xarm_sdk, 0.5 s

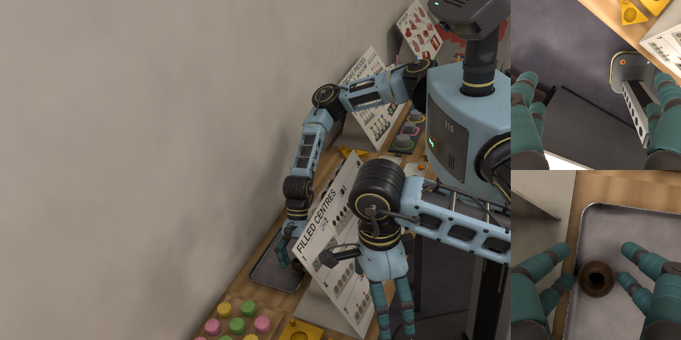R 513 -34 891, 22 45 -87, 90 -44 0, 50, tips 19 -33 131, 19 33 131, -19 33 131, -19 -32 131. L 394 381 1224, 0 0 -100, 0 -100 0, 112, tips 19 66 131, 19 -66 131, -19 -66 131, -19 66 131. Base. Camera 529 830 1823, 3 -83 -56, -98 9 -19
right.set_servo_cartesian([512.8, -34.1, 891.4, -179.9, -30.0, 63.9])
right.set_gripper_position(381)
right.move_thumb(18.6, -33.1, 131.3)
right.move_index(18.6, 33.1, 131.3)
right.move_middle(-18.6, 32.6, 130.9)
right.move_ring(-18.6, -32.4, 130.9)
left.set_servo_cartesian([394.2, 381.0, 1224.4, 179.9, 0.1, 0.0])
left.set_gripper_position(850)
left.move_thumb(18.6, 66.1, 131.0)
left.move_index(18.6, -66.1, 131.0)
left.move_middle(-18.6, -66.1, 131.0)
left.move_ring(-18.6, 66.1, 131.0)
base.move(0.0, 0.0, 0.0)

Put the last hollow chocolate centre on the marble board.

right.set_servo_cartesian([512.6, -34.1, 891.4, -179.9, -30.0, 63.9])
right.set_gripper_position(292)
right.move_thumb(18.6, -26.2, 130.9)
right.move_index(18.6, 25.8, 130.9)
right.move_middle(-18.6, 26.3, 130.5)
right.move_ring(-18.6, -25.6, 130.5)
left.set_servo_cartesian([394.1, 380.8, 1224.5, 180.0, 0.1, 0.0])
base.move(0.2, 0.2, 0.0)
